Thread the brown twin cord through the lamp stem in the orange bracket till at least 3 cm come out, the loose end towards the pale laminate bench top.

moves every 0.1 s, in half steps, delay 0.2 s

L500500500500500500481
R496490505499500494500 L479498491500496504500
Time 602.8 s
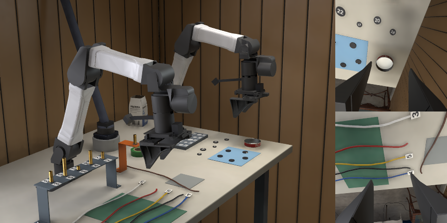C516 R489646620499600503549498587075 L564648746499600499551501586075

R490472515498498485500 L447494475501492513467
R473448529496496477500 L411494451500490521500
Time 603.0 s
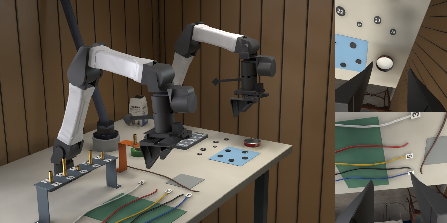C516 R489646620499600503549498587075 L564648746499600499551501586060

R453420547493494467500 L378492426500492525483
R435402559489494460500 L356498406500492530500
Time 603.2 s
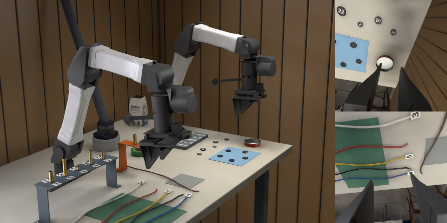C516 R488646621499600503549498587075 L563648746498600499550502587038

R422400569489492456500 L348502397501492531500
R412418577490492457500 L353506392501490531500
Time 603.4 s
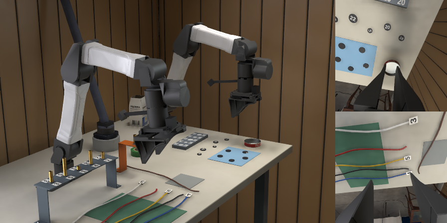C516 R484642624505600501549496587075 L556648740493600500550504586021

R405440581491490459500 L359508391501488531500
R403464584492490461500 L363512391502486533500
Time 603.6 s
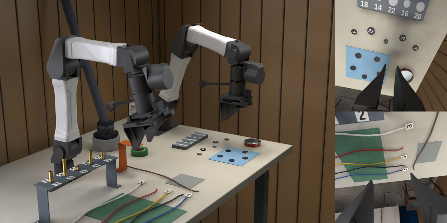C516 R478634628516599497548495588075 L546648733488599500551507586021

R401482585492488461500 L366516387501486534500
R405500585491488464500 L366516380498488533500
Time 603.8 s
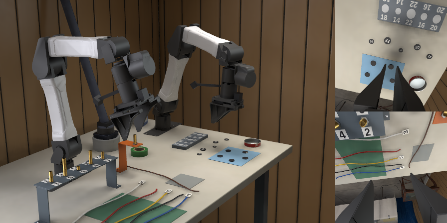C516 R471629633526597494547493588075 L536648725483598499551510586021

R413512578492488465500 L367514373494488531500
R431520566493488472500 L367514368492490530500
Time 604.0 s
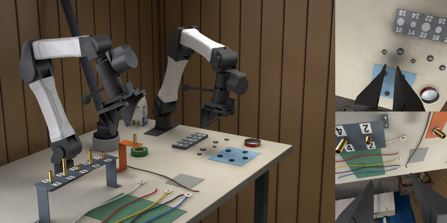C516 R463628639534594492545491589075 L527650718476597500549512586021

R450524551498492480500 L366520367491490533500
R469522535500492488500 L367528368490490535500
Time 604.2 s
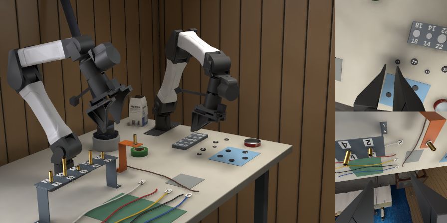C516 R456628645543590489543490590075 L518651711470595500548516586021

L364532372491490537500
R493510516 L362534376492490539500
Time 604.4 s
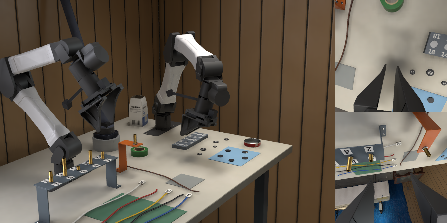C516 R452629648548587488542489590075 L509652703464593498547520586021

L358536382493492541500
L364538393495494540500
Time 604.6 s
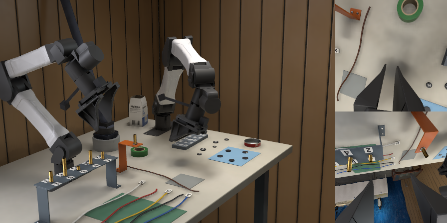C516 R451630649550586488541489590075 L500654695457590497545524586021

L373538408496494539500
L396536430501494534500
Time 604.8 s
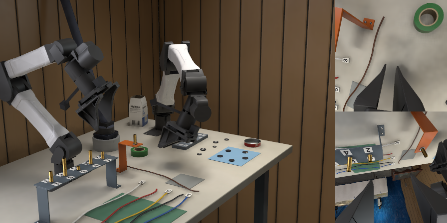C516 R451630649550586488541488590075 L490657688450587497543528586021

L422528447501494527500
L449518462500496521500
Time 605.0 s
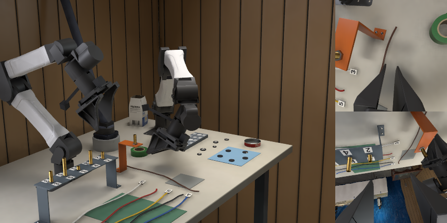C516 R451630649550586489541488590075 L481660683444583497541531586021

L470508471499496514500
hold
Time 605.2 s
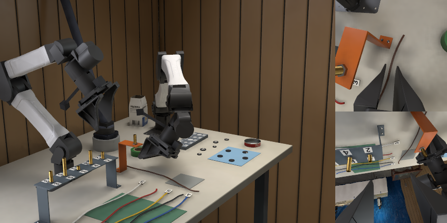C516 R451630649550586489541488590075 L476662681439580498539532586021

hold
L494508485
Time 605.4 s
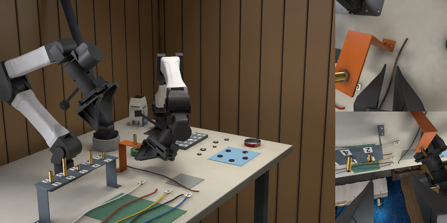C516 R451630649550586489541488590075 L474662679438578497538533586021

L498528488499494507500
L502548487499492507500
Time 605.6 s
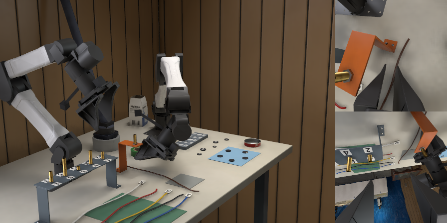C516 R451630649550586489541488590075 L474662679437578497537534586021

L505564493501490506500
L505574502506490506500
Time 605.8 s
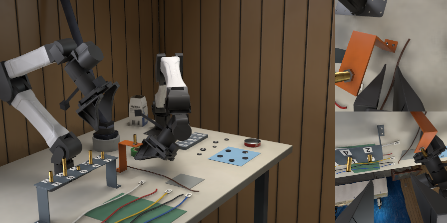C516 R451630649550586489541488590075 L474662678437577496537535586021

L506572503507492505500
L507564501
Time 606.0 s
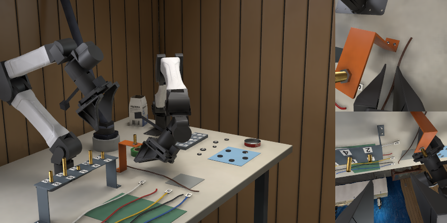C516 R451630649550586489541488590075 L474665678436577495536535586021

L503558498505494504500
L501554502
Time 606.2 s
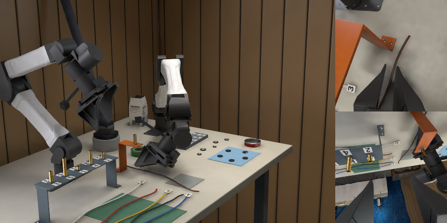C516 R451630649550586489541488590075 L474669679436577495534534587021

L500558504507498501500
L500560504
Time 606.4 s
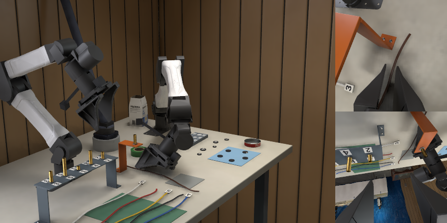C516 R451630649550586489541488590075 L474669679435576494533535588021

L503562505
L503562505507500496479
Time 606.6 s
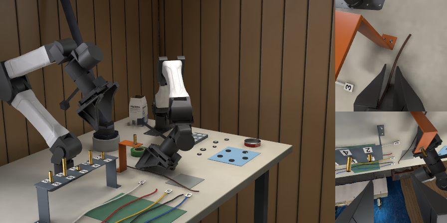C516 R451630649550586489541488590075 L474669679434575494532535588021

hold
hold
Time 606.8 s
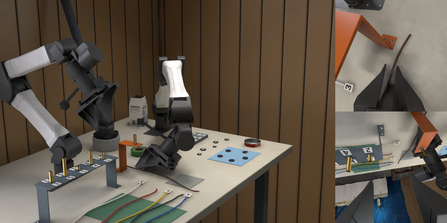C516 R451630649550586489541488590075 L474669679434575494532535588021

hold
hold
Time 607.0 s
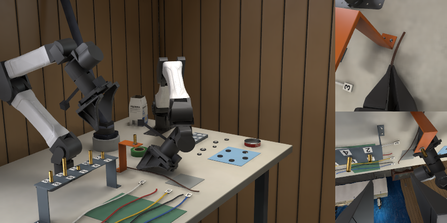C516 R451630649550586489541488590075 L474670679433574494531535588004

hold
L522522520508506493500
L542486534506512490500
L564444540496518484500
L580402545483522478500
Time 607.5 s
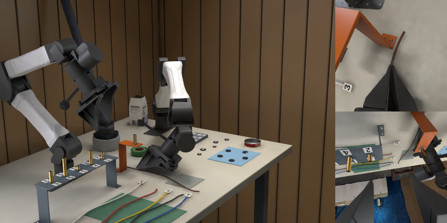C516 R451630649550586489541488590075 L474670679433574494531535588004

L586364539466524473500
L580334533453528469500
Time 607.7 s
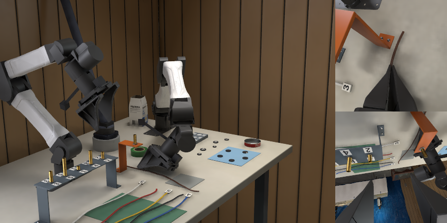C516 R451630649550586489541488590075 L476670680434575496534534588004

L561318528444532465500
L542324527443534463500
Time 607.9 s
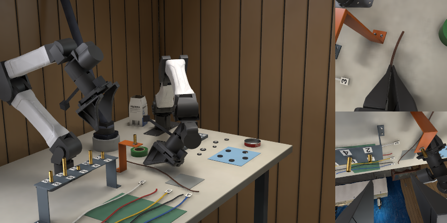C516 R451630649550586489541488590075 L482666683437577497538534586004

L523346528447534463500
L509370529453534465500
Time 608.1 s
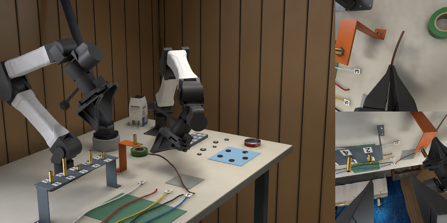C516 R451630649550586489541488590075 L487655684442581490545542579004

L499388523454532464500
L493398513453532462500
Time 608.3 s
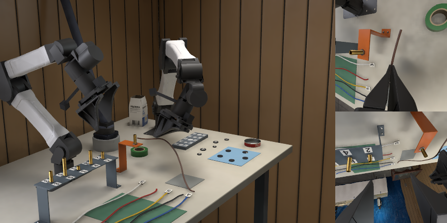C516 R451630649550586489541488590075 L489643685447583482554549569004

L489402501449530462500
L492404491446526461500
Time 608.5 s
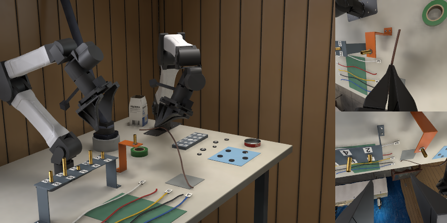C516 R451630649550586489541488590075 L490635686451584477561551561004

L493412483445526460500
L493422474442526457500
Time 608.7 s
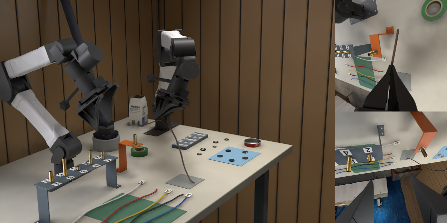C516 R451630649550586489541488590075 L488630687456585473568552551004

L489430467441526453500
L487436464441526453500
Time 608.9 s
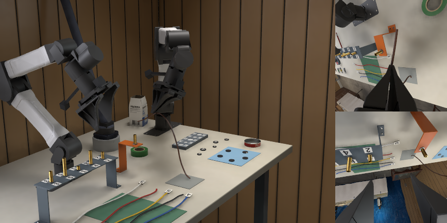C516 R451630649550586489541488590075 L487625687459585467574552543004

L487442464443526452500
L489452465445524451500
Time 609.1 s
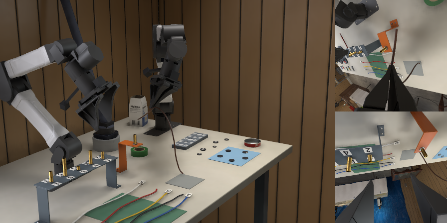C516 R451630649550586489541488590075 L486621686464585460580549533004

L493462463447522450500
L494466457447520450500
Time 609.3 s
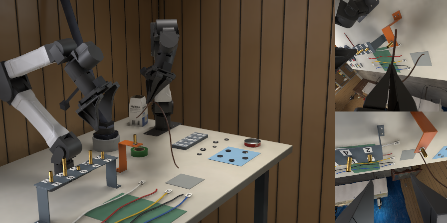C516 R451630649550586489541488590075 L484617684469582452587545521004

L496464452445518451500
L497458449440516454500
